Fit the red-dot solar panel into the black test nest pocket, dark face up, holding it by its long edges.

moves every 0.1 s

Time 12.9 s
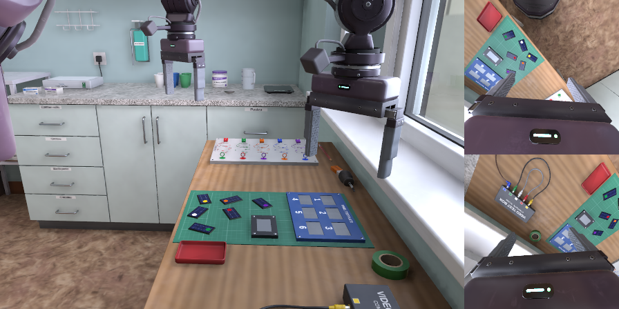C521 R541551374500600500433500574110e503460312 L471542463500600500433500574110e397465468

R498499500500500500460 L498499500
R497498496501500499460
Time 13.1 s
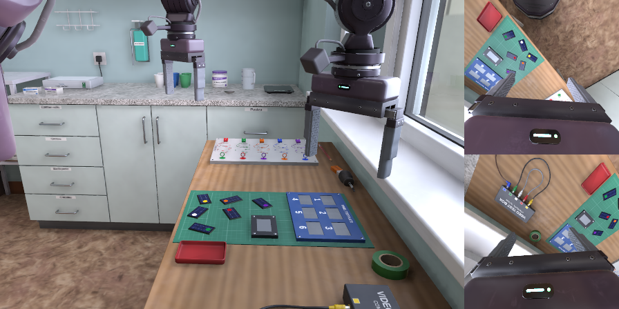C521 R541551374500600500433500574110e503460312 L471542463500600500433500574110e397465468

R496495490503501498460 L498500501e501498498
R493493483507502496500 L496500502500499499500e499496498
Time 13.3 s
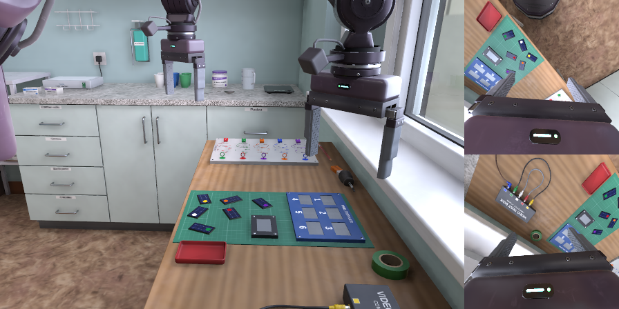C521 R540550371502600503434499575100e502461307 L471542463500600500433500574110e397465468

R488493477512502494460 L495499504499498499500e498496499
R485499485517501494460 L495499505499498499500e498497500
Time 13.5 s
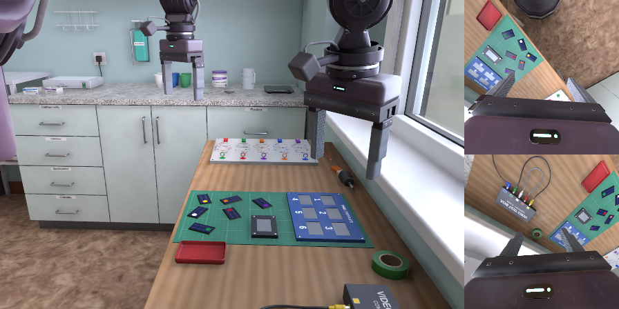C521 R538549366507599515434494575072e499466294 L470542464500600499432501573110e396463468

R484508502521499495462 L495498506499498499500e498497500
R485515519524498495500 L494500509498497499500e497498500
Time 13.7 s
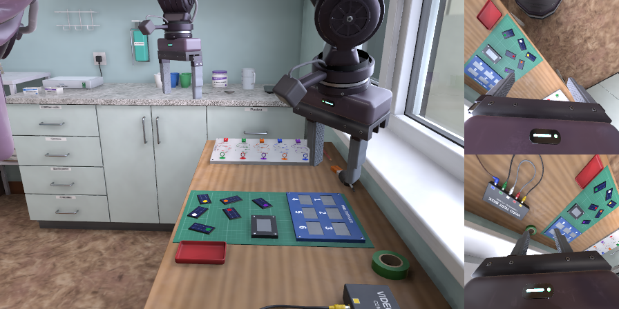C521 R534551368511594532433483572043e497478281 L469541465501600498430502572110e395462468

R488518531525499495500 L494501511498497499500e496498501
R489519536525503497500 L494501510499497499500e496498501
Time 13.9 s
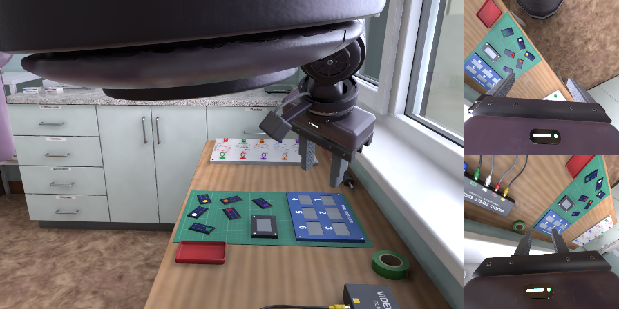C521 R532556376514586549432472568041e494494274 L468542468502600497429503570110e393462469

R489520536526507499500 L493500509499497499500e496498501
R489517533525512500500 L492500508498497499500e496498501
